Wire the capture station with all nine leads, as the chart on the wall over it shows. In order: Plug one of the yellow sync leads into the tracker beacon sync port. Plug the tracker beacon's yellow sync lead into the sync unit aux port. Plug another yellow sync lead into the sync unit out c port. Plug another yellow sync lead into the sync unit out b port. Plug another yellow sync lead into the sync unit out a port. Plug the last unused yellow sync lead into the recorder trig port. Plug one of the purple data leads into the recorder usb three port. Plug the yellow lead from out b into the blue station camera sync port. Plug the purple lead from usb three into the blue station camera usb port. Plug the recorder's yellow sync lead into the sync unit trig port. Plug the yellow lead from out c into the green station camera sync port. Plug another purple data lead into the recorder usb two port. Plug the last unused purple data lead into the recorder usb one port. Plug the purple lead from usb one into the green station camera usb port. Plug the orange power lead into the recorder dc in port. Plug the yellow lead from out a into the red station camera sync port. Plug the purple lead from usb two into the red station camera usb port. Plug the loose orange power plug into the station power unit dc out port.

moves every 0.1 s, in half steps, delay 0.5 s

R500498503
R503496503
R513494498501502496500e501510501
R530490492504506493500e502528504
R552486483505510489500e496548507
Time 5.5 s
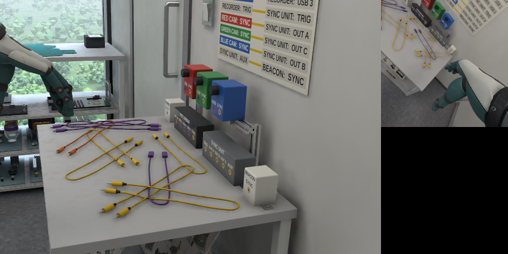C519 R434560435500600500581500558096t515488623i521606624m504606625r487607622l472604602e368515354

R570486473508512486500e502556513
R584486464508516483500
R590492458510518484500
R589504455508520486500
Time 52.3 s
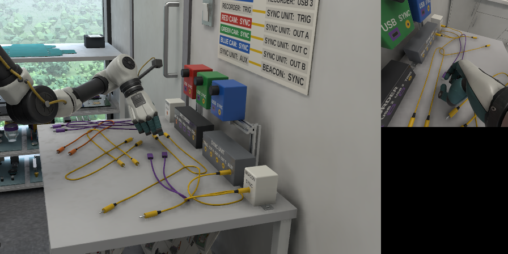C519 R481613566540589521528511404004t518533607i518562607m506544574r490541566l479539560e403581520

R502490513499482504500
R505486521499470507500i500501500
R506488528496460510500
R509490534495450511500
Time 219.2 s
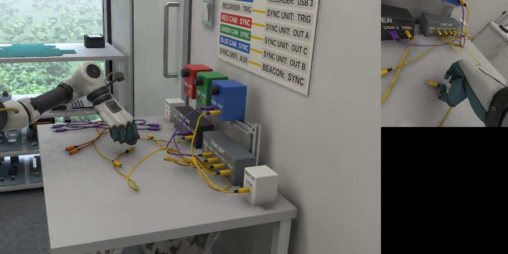C519 R456618556509599511579500438007t518531607i518563608m506543574r490540566l478539559e376587509

R499486501e503488497
R499470501e501472496
R499452501e500456497
R497442500e501448499
R497440500e503446497
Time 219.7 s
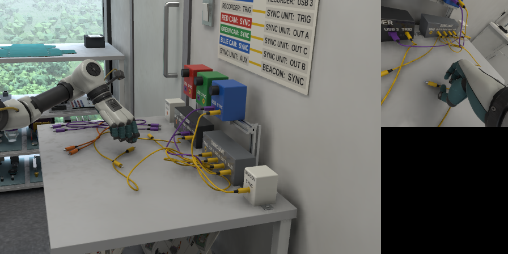C519 R456618556509599511579500438007t518531607i518563608m506543574r490540566l478539559e376587510

R497446500e501448499
R499452501e499450499
R499458501e499452499
R499464501e496456499
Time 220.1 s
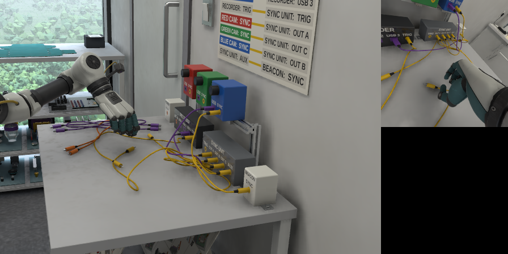C519 R456610556509599512579500438007t518531607i518563608m506543574r490540566l478539559e376580510

R497480500e496468499
hold
hold
hold
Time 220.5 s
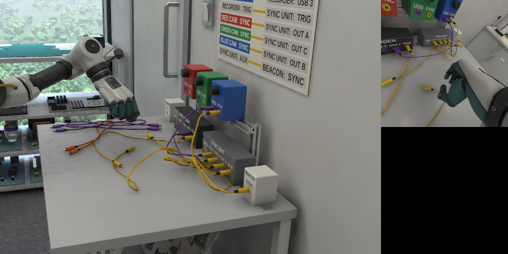C519 R456600556509599512579500438007t518531607i518563608m506543574r490540566l478539559e376571510

hold
hold
R499494501 B501500502
B506501513
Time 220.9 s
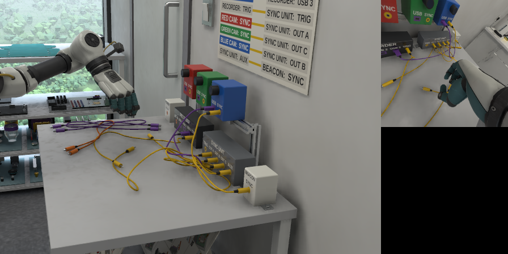C519 R456598556509599511579500438007t518531607i518563608m506543574r490540566l478539559e375566510

B513503531
B520505549
B525506560
B526506562
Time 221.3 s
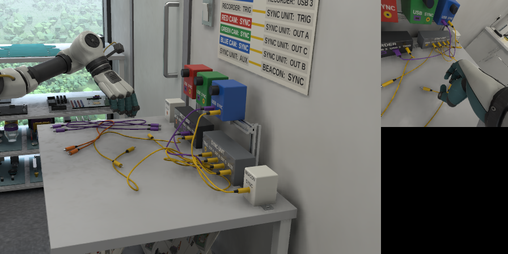C519 R456598556509599512579500438007t518531607i518563608m506543574r490540566l478539559e375567510

B524506557
B519505546
B512503529
hold
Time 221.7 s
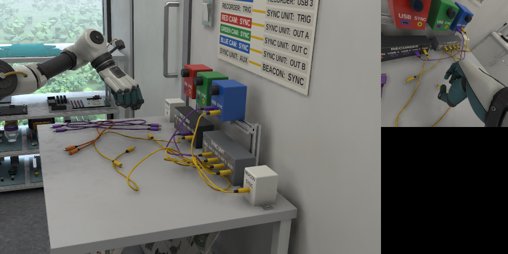C519 R457598581508599513586500448007t518531607i518563608m506543574r490540566l478539559e382567527

hold
hold
hold
hold
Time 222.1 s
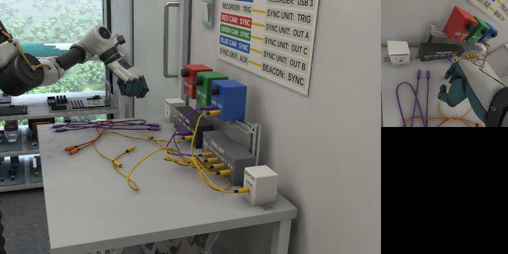C519 R455598611506599513592500460007t518531607i518563608m506543574r490540566l478539559e388567545

hold
hold
hold
hold
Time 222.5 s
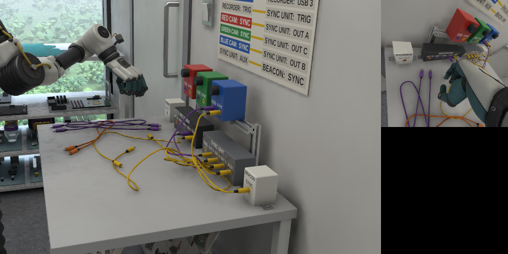C519 R455598609506599514592500460007t518531607i518563608m506543574r490540566l478539559e388567545

R501498499497490503500
R504498498493480507500
R507500496488468510500
R508500494485458513500
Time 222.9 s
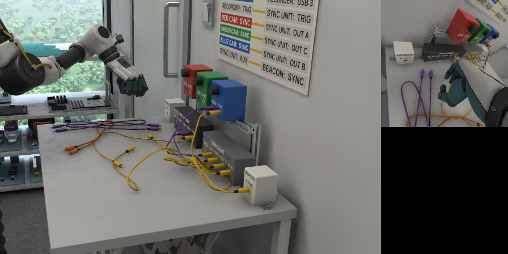C519 R455598610506599513592500460007t518531607i518563608m506543574r490540566l478539559e388567545

R510500493482444519500
R510500490481436520500
R508498488481432520500
R504498487481430520500
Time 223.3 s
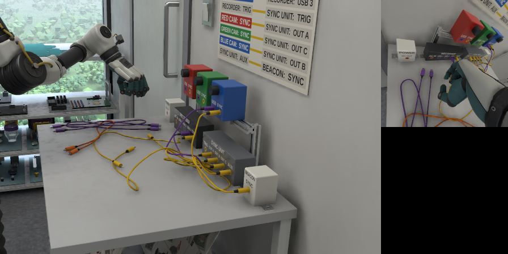C519 R456598610500600510596502471007t518531607i518563608m506543574r490540566l478539559e391565543

R501498484482428522500
R498500482484428520500
R497498477486428520500
R494500475488430522500
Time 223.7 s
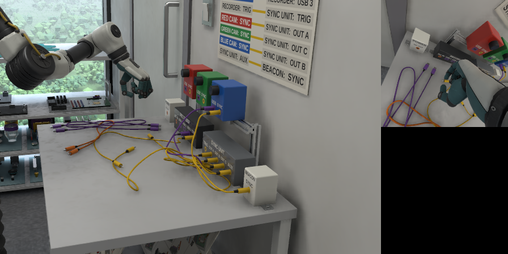C519 R457599607486599494598514511007t518531607i518563608m506543574r490540566l478539559e400558537

R494500472492428523500
R492500470494428524500
R492500468496428524500
R494502466499430521500
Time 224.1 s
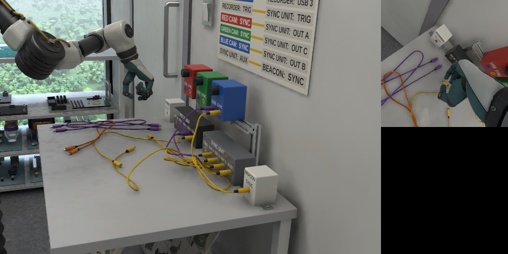C519 R457599603481595474579531553007t518531607i518563608m506543574r490540566l478539559e408549531

R492502462502430521500
R492502459505430521500
R492504456508432521500
R493504455510432521500
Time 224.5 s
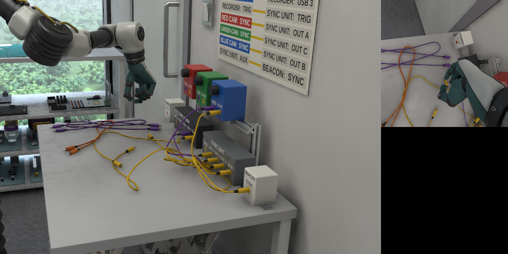C519 R456600596483590459538544581007t518531607i518563608m506543574r490540566l478539559e414540527

R493504452512432520500
R495506451515432519500
R492508448516430518500
R493508446516430515500
